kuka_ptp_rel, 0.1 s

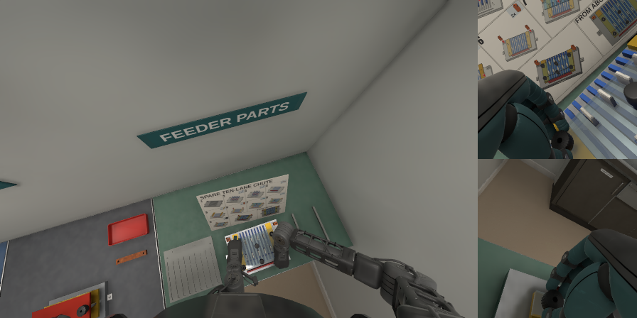R joints 1 41 -71 97 50 -79 -128, 72 -199 61, -1 0 -100, -100 -3 1, 19, tips 15 29 124, 24 63 126, 6 64 125, -10 40 66. L joints -37 8 -49 89 -70 -50 88, 109 7 61, 1 1 -100, -100 -4 -1, 19, tips 15 -29 124, 24 -63 126, 7 -63 125, -10 -41 65. Torso joints 734. Base. Head 0 69. Camera 216 0 992, 36 0 -93, 0 -100 0

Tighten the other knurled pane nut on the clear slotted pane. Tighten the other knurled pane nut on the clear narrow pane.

R: PTP_REL {A1 -0.69, A2 0.42, A3 1.02, A4 0.08, A5 0.93, A6 1.16, A7 1.20}
R: GRIP(1.8)
R: SET_thumb({thumb_x 0.1, thumb_y 1.6, thumb_z -0.5})
L: PTP_REL {A1 0.36, A2 1.14, A3 -0.41, A4 0.62, A5 0.98, A6 1.34, A7 -2.06}
L: GRIP(1.6)
L: SET_thumb({thumb_x 0.4, thumb_y -4.3, thumb_z -1.5})
L: SET_index({index_x -0.4, index_y 2.1, index_z -0.9})
L: SET_middle({middle_x -0.5, middle_y 1.7, middle_z -0.9})
L: SET_ring({ring_x 0.0, ring_y 0.0, ring_z -1.0})
